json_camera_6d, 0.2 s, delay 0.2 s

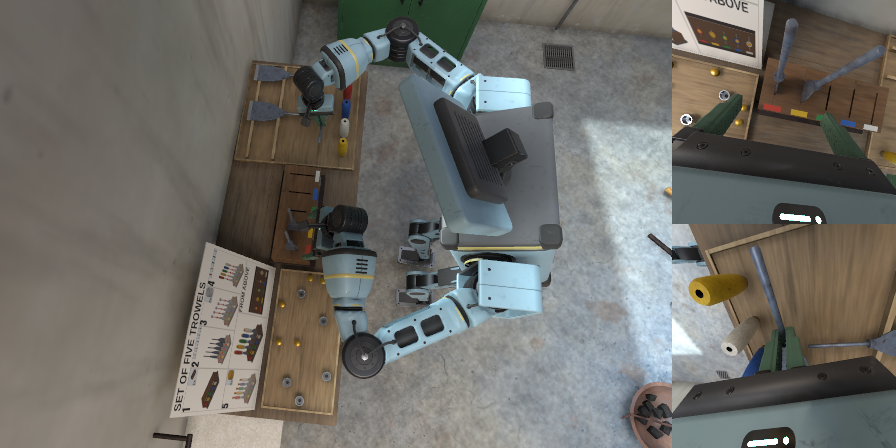R -49 -344 1352, 15 31 94, -99 1 15, 7. L -75 35 1137, -51 21 83, 10 -95 30, 110. Base. Camera 1282, 2 -31 -95
{"right": {"position": [-0.049, -0.344, 1.352], "rotation": [-0.037, 0.951, -0.307, -0.989, 0.010, 0.151], "gripper": 0.007}, "left": {"position": [-0.075, 0.035, 1.137], "rotation": [-0.853, -0.240, -0.463, 0.102, -0.947, 0.304], "gripper": 0.110}, "base": [0.000, 0.000, 0.000]}

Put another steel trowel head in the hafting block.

{"right": {"position": [-0.067, -0.289, 1.283], "rotation": [-0.032, 0.815, -0.579, -0.992, 0.043, 0.115], "gripper": 0.000}, "left": {"position": [-0.074, 0.028, 1.140], "rotation": [-0.853, -0.240, -0.464, 0.102, -0.948, 0.303], "gripper": 0.110}, "base": [0.000, 0.000, 0.000]}
